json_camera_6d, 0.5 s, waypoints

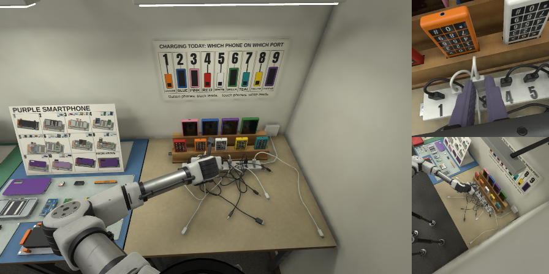R -1 100 837, -3 1 100, 100 -4 3, 15. Base. Head -3 44. Camera 723, 0 -72 -69
{"arm": {"position": [-0.001, 0.100, 0.837], "rotation": [-0.037, -0.999, 0.012, 0.999, -0.036, 0.030], "gripper": 0.015}, "base": [0.000, 0.000, 0.000], "head": [-0.047, 0.767]}

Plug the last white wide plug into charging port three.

{"arm": {"position": [-0.002, 0.102, 0.839], "rotation": [-0.035, -0.999, 0.006, 0.999, -0.035, 0.031], "gripper": 0.000}, "base": [0.000, 0.000, 0.000], "head": [-0.047, 0.767]}
